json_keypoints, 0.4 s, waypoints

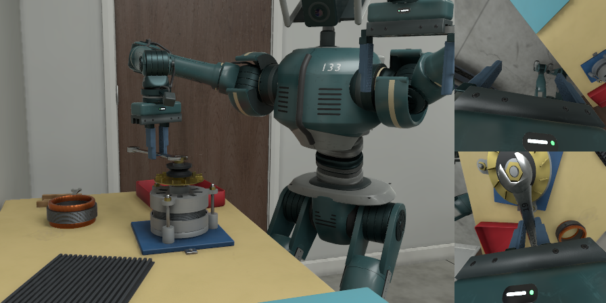R 406 -237 181, -1 0 -100, 98 -18 -1, 20. L 454 352 357, 0 0 -100, 0 -100 0, 110. Base. Camera 1206 612 381, -77 -61 -17, -62 78 1
{"right": {"points": [406.4, -237.5, 301.3, 386.0, -233.4, 181.4, 425.4, -240.7, 181.2]}, "left": {"points": [453.8, 351.7, 476.9, 454.1, 286.7, 356.9, 453.9, 416.7, 356.9]}, "base": [0.0, 0.0, 0.000]}

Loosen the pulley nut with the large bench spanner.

{"right": {"points": [430.1, -236.6, 301.3, 420.8, -237.5, 181.3, 440.6, -235.1, 181.4]}, "left": {"points": [455.3, 352.2, 476.4, 455.4, 287.2, 356.4, 455.2, 417.2, 356.4]}, "base": [0.2, 0.1, 0.001]}
